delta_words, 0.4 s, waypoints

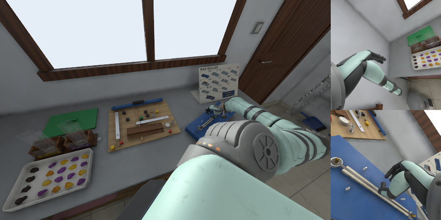R 331 562 501, 1 100 0, -57 0 82, 7, tips 14 26 91, 15 53 93, 5 37 63. L -492 105 -113, 0 100 0, 79 0 -62, 81, tips 13 10 103, 18 -89 104, 3 -90 105. Base. Head -52 44. Camera 1450, 3 72 70, 100 -4 0

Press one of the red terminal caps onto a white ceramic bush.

R right 0 open 73t499465513i504534512m499548543 L right 0
